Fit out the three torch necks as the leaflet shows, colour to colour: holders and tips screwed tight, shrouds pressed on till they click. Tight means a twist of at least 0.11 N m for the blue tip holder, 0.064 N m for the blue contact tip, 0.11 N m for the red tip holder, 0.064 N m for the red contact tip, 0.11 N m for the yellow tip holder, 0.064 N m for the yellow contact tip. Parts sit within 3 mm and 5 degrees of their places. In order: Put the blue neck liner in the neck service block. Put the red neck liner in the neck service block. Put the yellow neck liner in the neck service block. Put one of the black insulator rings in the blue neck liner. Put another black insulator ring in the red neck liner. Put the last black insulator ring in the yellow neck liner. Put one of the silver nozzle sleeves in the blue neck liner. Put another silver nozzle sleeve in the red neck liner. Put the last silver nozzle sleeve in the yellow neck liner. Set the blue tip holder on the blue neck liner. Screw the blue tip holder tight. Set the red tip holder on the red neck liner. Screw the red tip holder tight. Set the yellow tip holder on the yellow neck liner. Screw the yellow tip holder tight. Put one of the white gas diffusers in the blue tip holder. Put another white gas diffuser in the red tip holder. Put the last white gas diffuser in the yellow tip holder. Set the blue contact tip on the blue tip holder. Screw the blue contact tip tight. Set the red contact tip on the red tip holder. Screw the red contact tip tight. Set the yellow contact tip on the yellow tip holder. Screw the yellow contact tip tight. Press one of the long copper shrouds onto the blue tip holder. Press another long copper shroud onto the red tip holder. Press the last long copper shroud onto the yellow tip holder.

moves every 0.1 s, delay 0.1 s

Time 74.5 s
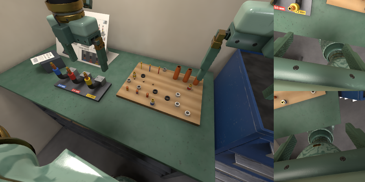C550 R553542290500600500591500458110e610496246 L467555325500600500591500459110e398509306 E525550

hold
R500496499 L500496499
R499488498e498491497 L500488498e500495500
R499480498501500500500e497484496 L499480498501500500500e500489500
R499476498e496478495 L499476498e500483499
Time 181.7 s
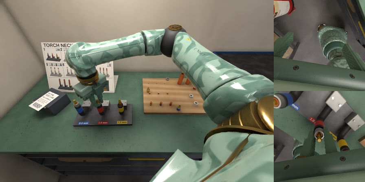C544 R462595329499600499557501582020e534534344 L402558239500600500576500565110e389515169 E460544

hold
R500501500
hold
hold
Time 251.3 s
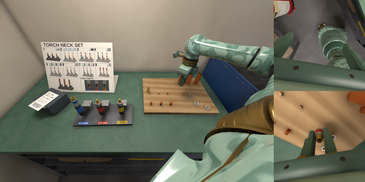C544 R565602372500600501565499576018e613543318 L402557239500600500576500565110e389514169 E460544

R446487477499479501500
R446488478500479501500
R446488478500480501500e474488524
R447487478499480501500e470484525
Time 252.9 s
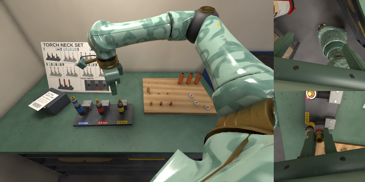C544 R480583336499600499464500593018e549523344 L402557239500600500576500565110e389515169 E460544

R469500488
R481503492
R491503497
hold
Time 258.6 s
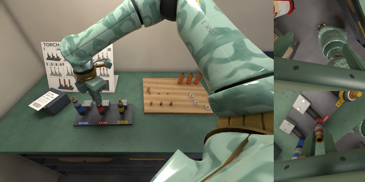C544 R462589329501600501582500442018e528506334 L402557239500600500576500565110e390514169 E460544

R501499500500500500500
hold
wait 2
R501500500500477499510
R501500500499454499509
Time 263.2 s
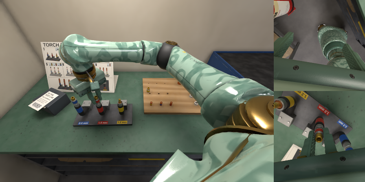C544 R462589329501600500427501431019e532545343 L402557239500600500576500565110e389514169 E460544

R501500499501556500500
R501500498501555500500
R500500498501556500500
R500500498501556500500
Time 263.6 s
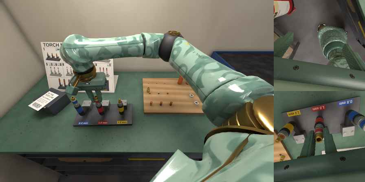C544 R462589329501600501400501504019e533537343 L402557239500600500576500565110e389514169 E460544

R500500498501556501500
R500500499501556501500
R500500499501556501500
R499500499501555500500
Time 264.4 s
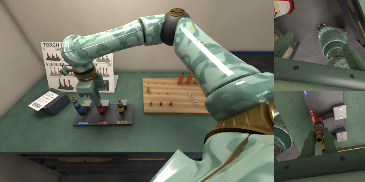C544 R462590329501600500508499600019e532523341 L402557239500600500576500565110e389514169 E460544

R500500500502555501500
R500500500502555500500
R500500501502555500500
R500500501502556500500
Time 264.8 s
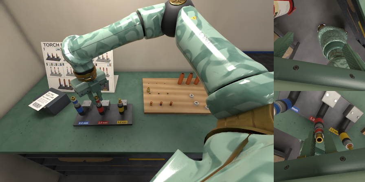C544 R462590329501600500577499564019e531516339 L402557239500600500576500565110e389514169 E460544

R500500501502555500500
R501500501502556500500e496489494
R501500501502555500500
R501500501502552499500
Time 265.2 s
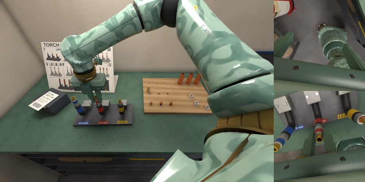C544 R462590329501600500600499499019e529509336 L402557239500600500576500565110e390514169 E460544

R501500501501533499500
R502499501501513499500
hold
hold
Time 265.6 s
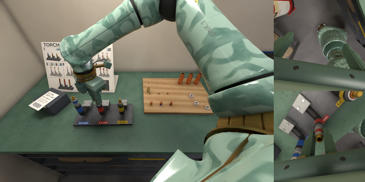C544 R462590329501600501582499443019e528506333 L402557239500600500576500565110e390514169 E460544

R501499500500500500500
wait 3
R501499500500500500500
hold
hold
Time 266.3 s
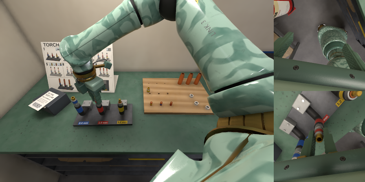C544 R462590329501600501581500442019e528505333 L402557239500600500576500565110e390514169 E460544

hold
R501499500500495500510
R501499500500476499509
R501500500499457499500
R501500500499447499500
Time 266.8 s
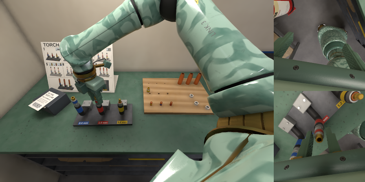C544 R462590329501600501588500453028e528507334 L402557239500600500576500565110e390514169 E460544

R501500500499445499500
R500500500499445499500
R500500500498445499500
R500500500498445499500
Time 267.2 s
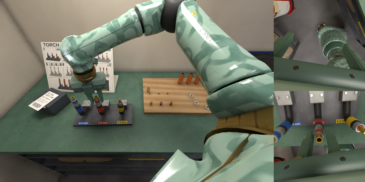C544 R462590329501600501598498520028e530514338 L402557239500600500576500565110e390514169 E460544

R500500500499445499500
R500500499499446500500
R500500499499445500500
R501500500499445499500
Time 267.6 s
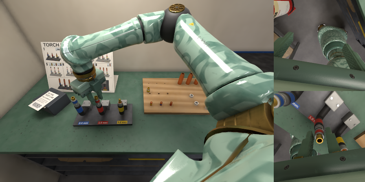C544 R462590329501600501554498584028e532522341 L402557239500600500576500565110e390514169 E460544

R501500500499445499500
R500500500499446499500
R500500499499445499500
R500499499499445499500
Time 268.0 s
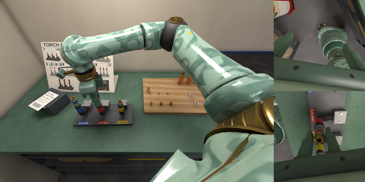C544 R462590329501600501469500595028e533530343 L402557239500600500576500565110e390514169 E460544

R500499499499445499500
R500500500499445499500
R500500500499445499500
R500500500499445500500
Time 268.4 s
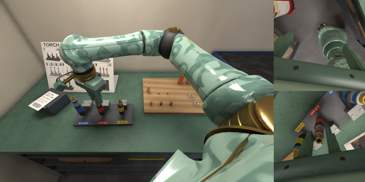C544 R462589329501600501415501553028e533536343 L402557239500600500576500565110e390514169 E460544

R500500499499445500500
R501500499499446499500
R500499499499445499500
R500500500499445499500
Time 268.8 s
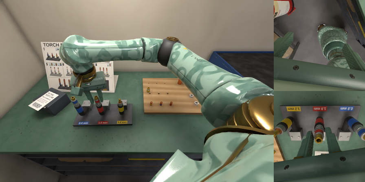C544 R462590329501600501406501466028e532543343 L402557239500600500576500565110e390514169 E460544

R500500500499446499500
R501500500499446499500
R500499499499445499500e497519496
R500499499499445499500
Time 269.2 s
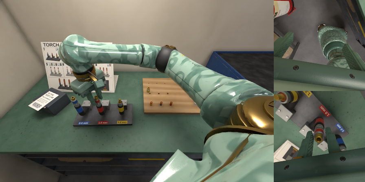C544 R462590329501600501458501409028e531550342 L402557239500600500576500565110e390514169 E460544

R500500500499445499500
R500500500499445499500e498511498
R500500499499449499500
R500499499499465500500
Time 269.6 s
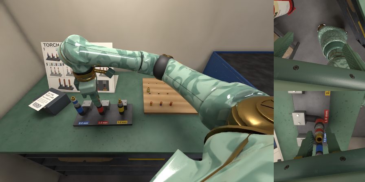C544 R462590329501600501535500407028e530556341 L402557239500600500576500565110e390514169 E460544

R501499500500487500472
R501500500501518500500
R501500500501542500500
R500500500501554501500
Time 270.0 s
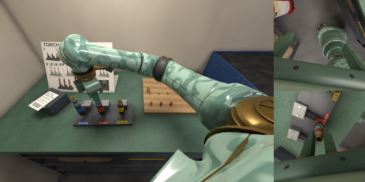C544 R462589329501600501560500420019e530557341 L402557239500600500576500565110e390514169 E460544

R501500500501556501500
R501500500501556501500
R501500500502556501500e502485502
R501500499502555501500
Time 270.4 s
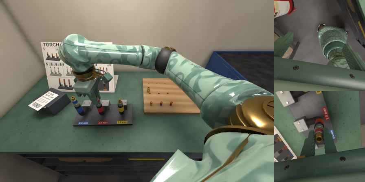C544 R462589329501600500479500402018e531549342 L402557239500600500576500565110e390514169 E460544

R501500499502556501500
R501500499502556500500
R501500499502556500500
R501500498502555500500
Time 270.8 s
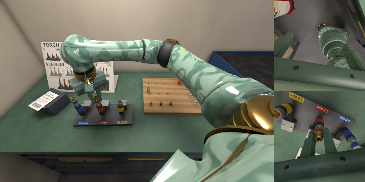C544 R462590329500600500415500447018e533543343 L402557239500600500576500565110e389514169 E460544

R501500498501555500500
R500500498501555500500
R500500498501556500500
R500500498501555500500
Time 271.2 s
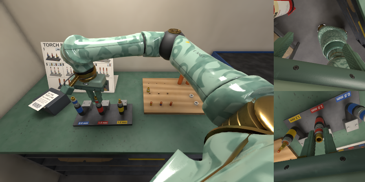C544 R462590329500600501403500525018e533536343 L402557239500600500576500565110e389514169 E460544

R500500498501555500500
R500500499501555501500
R499500499501555501500
R499500499501555501500
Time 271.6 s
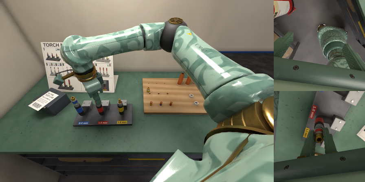C544 R462590329501600501450500587018e533528343 L402557239500600500576500565110e389514169 E460544

R499500499502556501500
R499500500502555501500
R499500500502555501500
R500500500502555501500
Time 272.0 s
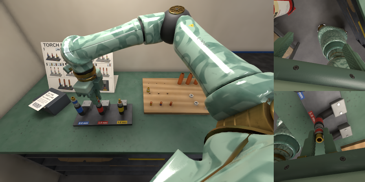C544 R462590329501600500518499598018e532521341 L402557239500600500576500565110e389515169 E460544

R500500500503556501500
R500500500503555500500
R500500501502555500500
R500500501502555500500
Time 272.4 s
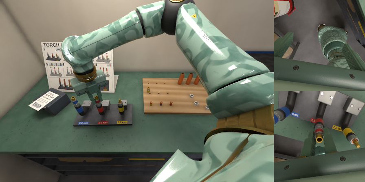C544 R462590329501600500583499555018e531514338 L402557239500600500576500565110e389514169 E460544

R501500501502555500500e494488493
R501500501502556500500
R501500501502552499500
R501500501502533499500
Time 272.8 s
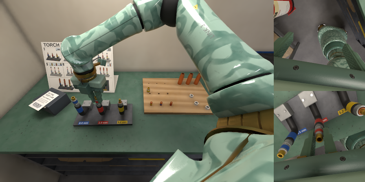C544 R462590329500600500595500469018e529508335 L402557239500600500576500565110e390514169 E460544

hold
hold
hold
R501500500500500500500
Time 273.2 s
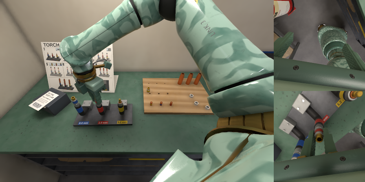C544 R462590329501600501582500443018e527505333 L402557239500600500576500565110e390514169 E460544

hold
hold
hold
R501500500500500500500
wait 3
R501500500500496500510
R501500500500477499509
R501500500499457499500
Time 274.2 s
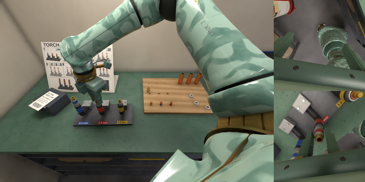C544 R462590329501600501585500447028e528506333 L402557239500600500576500565110e390514169 E460544

R500499500499447499500
R501499500499445499500
R500500500499445499500
R500500500498446499500
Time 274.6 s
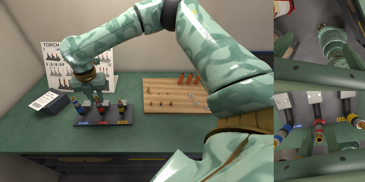C544 R462590329501600501598498520027e530512337 L402557239500600500576500565110e390514169 E460544

R500500500498446499500
R500500500499445499500
R500500499499445500500
R501500499499445500500
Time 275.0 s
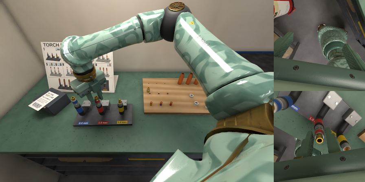C544 R462590329501600501555498584027e531520340 L402557239500600500576500565110e390514169 E460544

R501500500499445499500
R500500500499445499500
R500500500499446499500
R500500499499445499500
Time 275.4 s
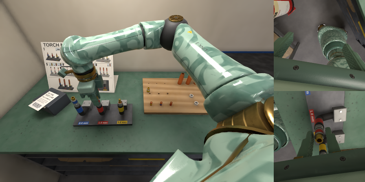C544 R462590329501600501478499598027e533528342 L402557239500600500576500565110e390514169 E460544

R500499499499445499500
R500499500499445499500
R500500500499446499500
R500500500499445499500
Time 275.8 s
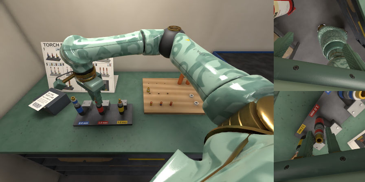C544 R462590329501600501415501553027e533534343 L402557239500600500576500565110e390514169 E460544

R500500499499445499500
R500500499499445499500
R500500499499445500500
R501500500499446500500
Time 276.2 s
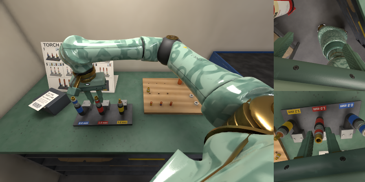C544 R462590329501600501403502476027e532541343 L402557239500600500576500565110e390514169 E460544

R501500500499446499500
R500499500499445499500
R500499499499445499500
R500500499499446499500
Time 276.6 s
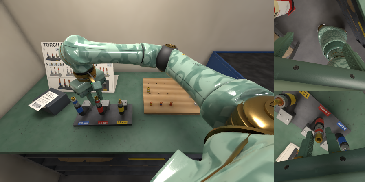C544 R462590329501600501441501419027e532548343 L402557239500600500576500565110e390514169 E460544

R500500499499446499500e495521495
R500500500499445499500
R500500500499445499500e497512497
R500500500499449499500
